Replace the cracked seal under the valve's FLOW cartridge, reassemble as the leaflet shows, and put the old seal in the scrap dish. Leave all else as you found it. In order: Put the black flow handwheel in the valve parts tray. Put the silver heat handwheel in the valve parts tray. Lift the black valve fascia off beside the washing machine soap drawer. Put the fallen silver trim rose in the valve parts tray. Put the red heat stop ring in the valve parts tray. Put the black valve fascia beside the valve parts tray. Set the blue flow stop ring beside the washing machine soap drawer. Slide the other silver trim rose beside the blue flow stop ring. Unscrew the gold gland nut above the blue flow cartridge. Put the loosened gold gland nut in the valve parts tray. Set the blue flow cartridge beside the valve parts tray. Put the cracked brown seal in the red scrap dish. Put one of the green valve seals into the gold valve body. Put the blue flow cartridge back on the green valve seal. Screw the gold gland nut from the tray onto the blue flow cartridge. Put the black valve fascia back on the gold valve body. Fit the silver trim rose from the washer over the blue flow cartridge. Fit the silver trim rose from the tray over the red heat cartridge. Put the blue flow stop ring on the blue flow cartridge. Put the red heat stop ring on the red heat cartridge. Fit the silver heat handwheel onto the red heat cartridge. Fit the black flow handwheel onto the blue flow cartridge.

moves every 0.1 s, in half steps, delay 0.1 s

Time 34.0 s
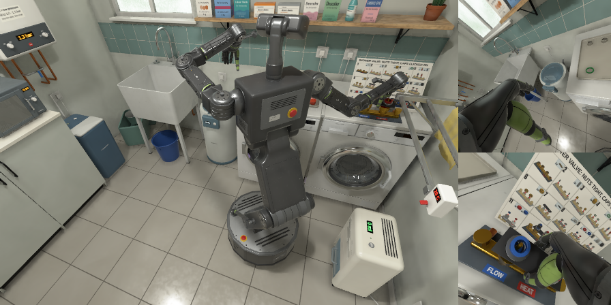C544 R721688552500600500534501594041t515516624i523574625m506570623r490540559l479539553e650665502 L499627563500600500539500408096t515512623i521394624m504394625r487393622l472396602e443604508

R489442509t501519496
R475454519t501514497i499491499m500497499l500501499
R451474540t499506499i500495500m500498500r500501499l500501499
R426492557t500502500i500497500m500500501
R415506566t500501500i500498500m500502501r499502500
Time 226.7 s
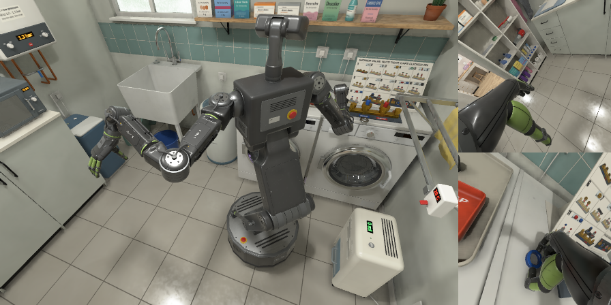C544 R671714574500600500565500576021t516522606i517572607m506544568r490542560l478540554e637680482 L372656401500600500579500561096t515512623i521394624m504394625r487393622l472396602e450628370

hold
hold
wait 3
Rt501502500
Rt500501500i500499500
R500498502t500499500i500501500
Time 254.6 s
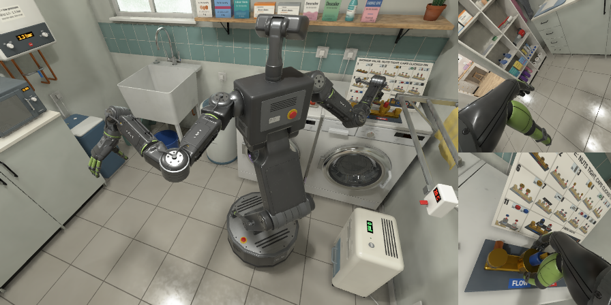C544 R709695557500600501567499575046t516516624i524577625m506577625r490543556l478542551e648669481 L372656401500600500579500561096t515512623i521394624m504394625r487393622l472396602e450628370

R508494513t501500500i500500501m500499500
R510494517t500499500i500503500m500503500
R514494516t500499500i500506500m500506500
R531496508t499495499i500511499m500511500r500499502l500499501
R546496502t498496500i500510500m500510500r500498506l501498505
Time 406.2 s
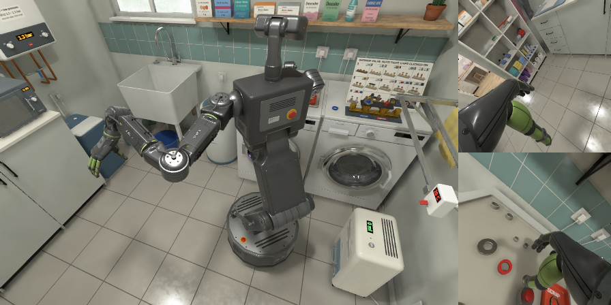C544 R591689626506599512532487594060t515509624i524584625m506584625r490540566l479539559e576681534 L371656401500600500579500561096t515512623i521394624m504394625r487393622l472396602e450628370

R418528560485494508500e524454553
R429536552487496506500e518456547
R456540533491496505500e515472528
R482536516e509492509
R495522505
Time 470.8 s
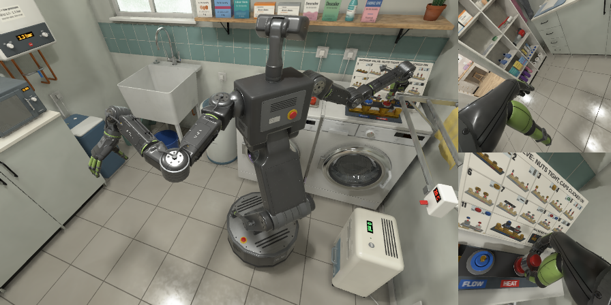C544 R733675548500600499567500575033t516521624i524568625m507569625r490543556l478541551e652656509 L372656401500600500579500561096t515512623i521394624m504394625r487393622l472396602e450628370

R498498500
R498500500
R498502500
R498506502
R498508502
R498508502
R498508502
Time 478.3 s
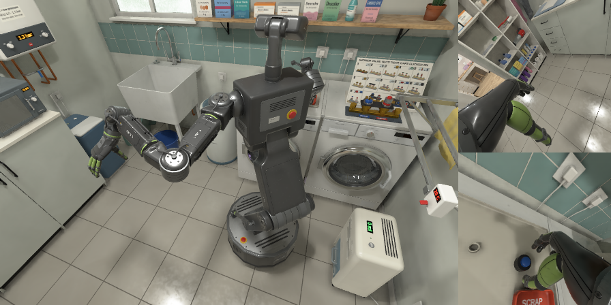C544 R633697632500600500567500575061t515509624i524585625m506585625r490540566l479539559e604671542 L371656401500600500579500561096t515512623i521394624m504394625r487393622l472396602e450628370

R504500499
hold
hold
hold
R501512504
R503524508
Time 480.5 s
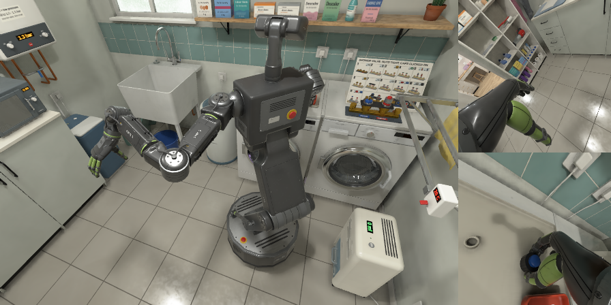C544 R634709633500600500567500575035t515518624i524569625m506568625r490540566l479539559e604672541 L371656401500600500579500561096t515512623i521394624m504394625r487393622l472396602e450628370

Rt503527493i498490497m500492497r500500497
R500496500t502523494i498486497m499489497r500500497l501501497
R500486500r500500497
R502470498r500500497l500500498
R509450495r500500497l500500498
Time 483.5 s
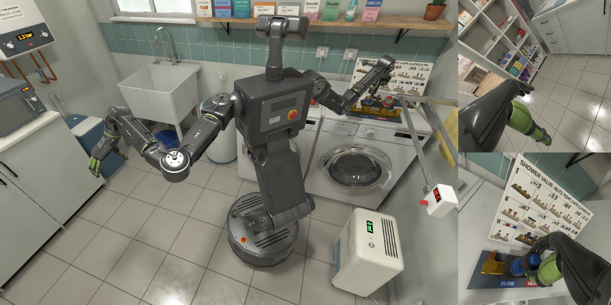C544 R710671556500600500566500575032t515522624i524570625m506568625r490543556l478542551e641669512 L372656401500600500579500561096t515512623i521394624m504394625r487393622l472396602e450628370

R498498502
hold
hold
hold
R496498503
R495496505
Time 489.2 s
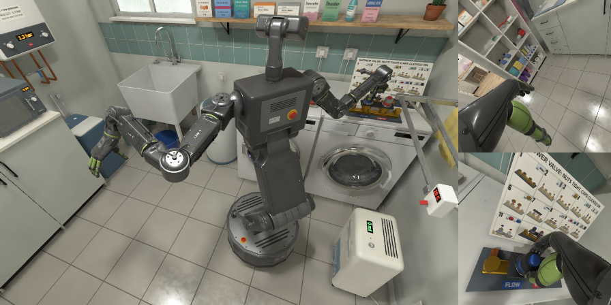C544 R711681556498600502566499575036t514518624i524571625m506568625r490543556l478542551e638673511 L372656401500600500579500561096t515512623i521394624m504394625r487393622l472396602e450628370

R498458502t501485499i500517500m500519500r500498504l500500503
R496438500i500514500m500516500r500499503l500499503
R490426497502500496500t500493500i500508500r500498506l501498505
R475432487513502490500m501503500r500499504
R459446477520502482500t500502500r500500504l500500503
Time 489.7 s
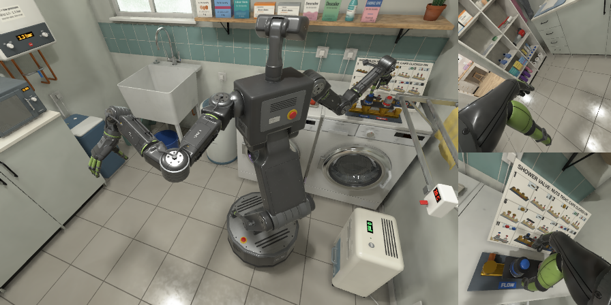C544 R709667555501600505566496575068t515504624i524587625m506587625r490541562l478540556e641668513 L372656401500600500579500561096t515512623i521394624m504394625r487393622l472396602e450628370

R447456471525500479500r500500502l500500502
R447460471525500479500t500501500r500500502l500500502
R451464472523500479500r500500502
R457466474521502480500r500500502
R468476482516502486500
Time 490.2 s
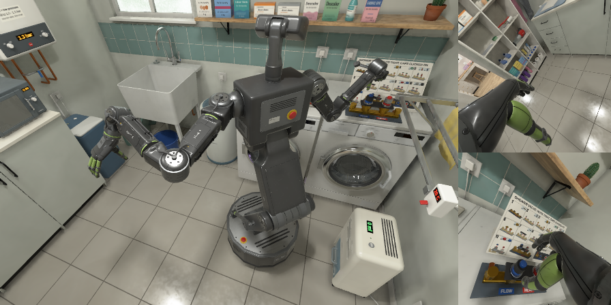C544 R697655548521594527563466570066t515506624i524587626m507587625r490541565l478540559e631678512 L372656401500600500579500561096t515512623i521394624m504394625r487393622l472396602e450628370

R477484489511500491500
R489492495
hold
hold
R500500504500500500500
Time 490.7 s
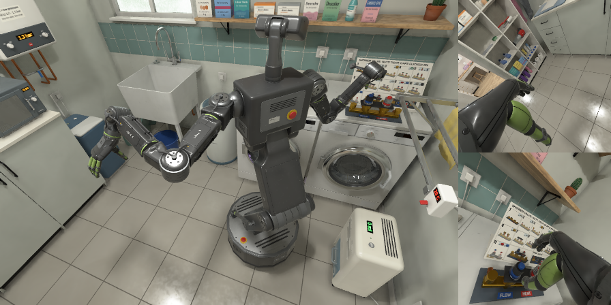C544 R693652546527590533561457567066t515506624i524587626m507587625r490541566l478540559e627682512 L372656401500600500579500561096t515512623i521394624m504394625r487393622l472396602e450628370

hold
hold
hold
hold
hold
hold
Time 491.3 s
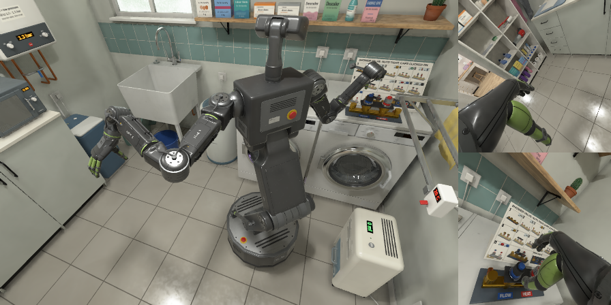C544 R693652546527590534561457567066t515506624i524587626m507587625r490541566l478540559e627682512 L372656401500600500579500561096t515512623i521394624m504394625r487393622l472396602e450628370

hold
hold
hold
hold
hold
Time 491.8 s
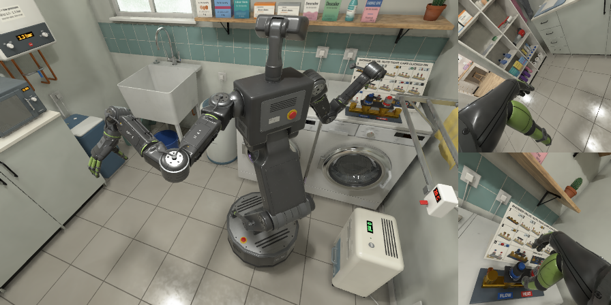C544 R693652546527590534561457567066t515506624i524587626m507587625r490541566l478540559e627682512 L372656401500600500579500561096t515512623i521394624m504394625r487393622l472396602e450628370

done
